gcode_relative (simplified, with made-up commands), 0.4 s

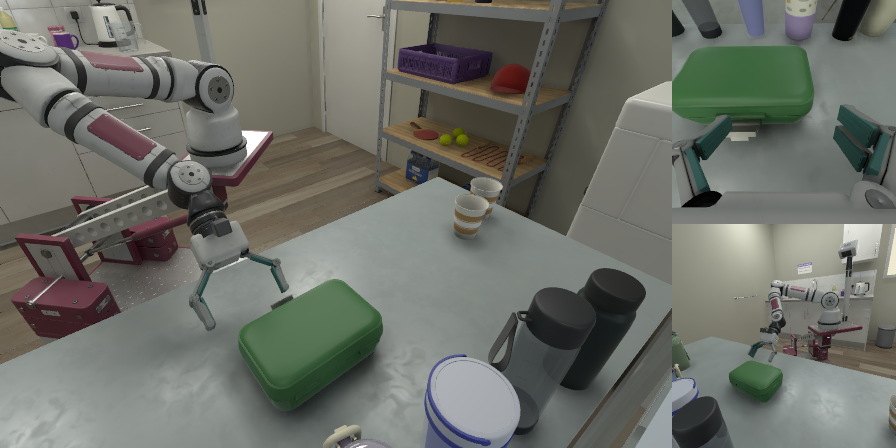R 599 -543 809, 57 -57 -59, -71 -70 -1, 120. Camera 801 -930 1264, -12 81 -57, 99 14 -1

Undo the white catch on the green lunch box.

G91 G1 X4.1 Y-5.0 Z-9.8 A-0.6 B0.3 C0.5 S120.0
